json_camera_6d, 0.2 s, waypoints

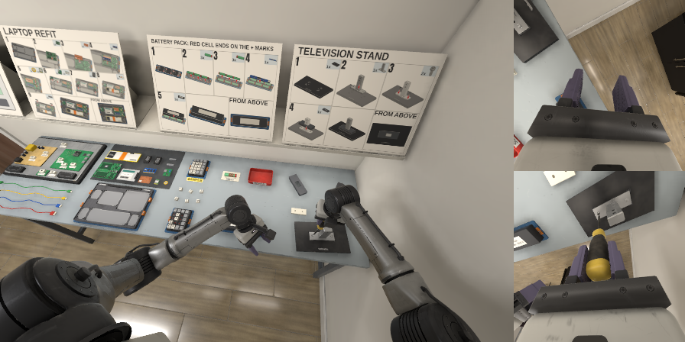R 247 180 726, 0 56 83, 96 22 -15, 29. L 9 259 706, 41 80 45, -71 59 -40, 50. Base. Head 40 56. Camera 912, 0 -56 -83
{"right": {"position": [0.247, 0.180, 0.726], "rotation": [0.271, -0.795, 0.543, 0.962, 0.224, -0.153], "gripper": 0.029}, "left": {"position": [0.009, 0.259, 0.706], "rotation": [0.579, 0.156, -0.800, -0.707, 0.585, -0.397], "gripper": 0.050}, "base": [0.000, 0.000, 0.000], "head": [0.697, 0.976]}

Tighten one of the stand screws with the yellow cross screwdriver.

{"right": {"position": [0.246, 0.182, 0.731], "rotation": [0.281, -0.793, 0.541, 0.960, 0.233, -0.158], "gripper": 0.000}, "left": {"position": [0.010, 0.259, 0.706], "rotation": [0.579, 0.156, -0.801, -0.707, 0.585, -0.397], "gripper": 0.050}, "base": [0.000, 0.000, 0.000], "head": [0.696, 0.976]}
